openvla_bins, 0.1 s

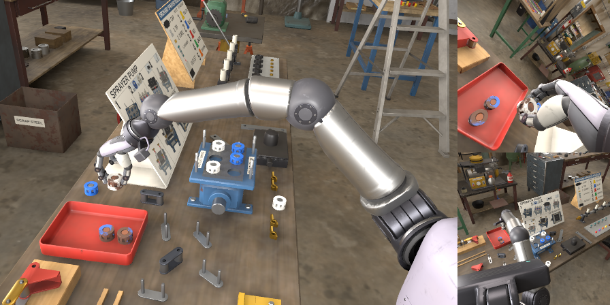R -251 58 893, -8 85 52, -98 -17 13, 27, tips 13 19 104, 21 58 105, 5 59 105, -8 36 47. Base. Camera 677, 8 -85 -52

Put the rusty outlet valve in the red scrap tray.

127 141 136 128 128 128 38 128 128 128 128 128 128 128 128 128 128 128 128 128 128 128
